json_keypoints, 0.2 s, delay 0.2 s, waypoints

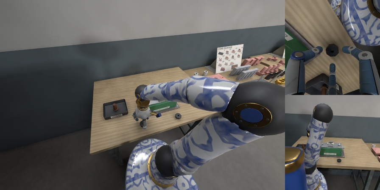R 306 31 53, -1 0 -100, -38 93 1, 60, tips 0 -38 147, 33 19 147, -33 19 147. Base. Head -18 46. Camera 17 126 605, 66 -21 -72, -31 -95 0
{"arm": {"points": [307.0, 30.9, 173.2, 321.0, -5.4, 52.9, 290.7, 68.3, 53.6], "thumb": [0.0, -38.1, 146.8], "index": [32.6, 18.8, 146.6], "middle": [-32.7, 18.9, 146.6]}, "base": [0.0, 0.0, 0.000], "head": [-0.310, 0.798]}

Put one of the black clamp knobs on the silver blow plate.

{"arm": {"points": [307.4, 31.2, 145.8, 321.1, -6.5, 25.8, 291.4, 67.9, 25.8], "thumb": [0.0, -38.3, 146.8], "index": [32.3, 19.0, 146.8], "middle": [-32.3, 19.3, 146.6]}, "base": [-0.5, 0.0, -0.001], "head": [-0.304, 0.797]}
